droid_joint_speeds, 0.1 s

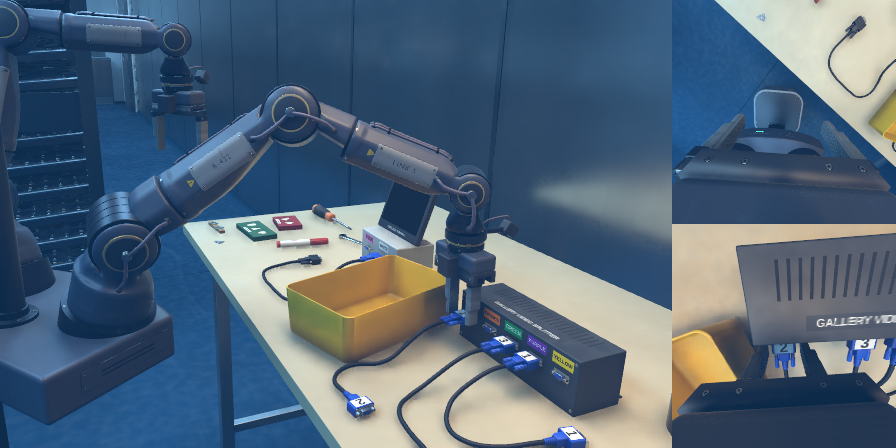R joints 37 42 -36 57 15 68 -30, 377 -681 64, 2 -1 -100, -56 -83 0, 44. L joints -48 27 -4 81 -12 87 47, 377 -32 290, 0 0 -100, 0 -100 0, 110. Torso joints 508. Camera -593 -994 522, 82 49 -29, 51 -86 1

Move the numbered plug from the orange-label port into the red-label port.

[-0.12, -0.29, -0.06, -0.08, -0.13, 0.36, 0.06, 0.60, 0.00, 0.00, 0.00, -0.01, 0.00, 0.00, 0.00, 0.00, -0.001]
